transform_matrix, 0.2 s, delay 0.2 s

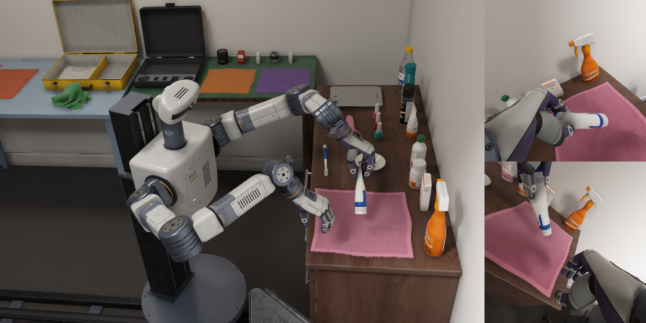R 591 -84 103, 0 0 -100, 95 31 0, 33, tips 15 23 124, 21 71 125, 4 71 126, -12 72 122, -28 74 109. L 660 128 153, 10 -24 -96, -93 -37 0, 9, tips 16 -31 124, 21 -56 126, 4 -54 125, -12 -50 122, -28 -50 109. Base. Camera 1038 -1205 1240, -42 69 -60, 88 46 -8
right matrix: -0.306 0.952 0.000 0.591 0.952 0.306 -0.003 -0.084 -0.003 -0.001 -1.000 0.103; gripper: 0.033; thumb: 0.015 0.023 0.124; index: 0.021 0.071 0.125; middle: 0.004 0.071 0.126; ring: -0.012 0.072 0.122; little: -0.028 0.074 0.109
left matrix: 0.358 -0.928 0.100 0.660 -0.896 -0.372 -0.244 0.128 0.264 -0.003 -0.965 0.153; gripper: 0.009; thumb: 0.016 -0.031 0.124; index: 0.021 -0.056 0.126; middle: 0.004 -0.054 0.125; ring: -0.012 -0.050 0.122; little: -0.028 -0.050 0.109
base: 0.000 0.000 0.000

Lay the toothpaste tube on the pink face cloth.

right matrix: -0.329 0.944 0.000 0.597 0.944 0.329 -0.004 -0.061 -0.003 -0.001 -1.000 0.078; gripper: 0.034; thumb: 0.015 0.022 0.124; index: 0.021 0.071 0.126; little: -0.027 0.073 0.109
left matrix: 0.348 -0.929 0.128 0.658 -0.868 -0.371 -0.330 0.090 0.354 0.004 -0.935 0.127; gripper: 0.000; thumb: 0.016 -0.048 0.119; index: 0.020 -0.044 0.122; middle: 0.004 -0.049 0.123; ring: -0.012 -0.049 0.121
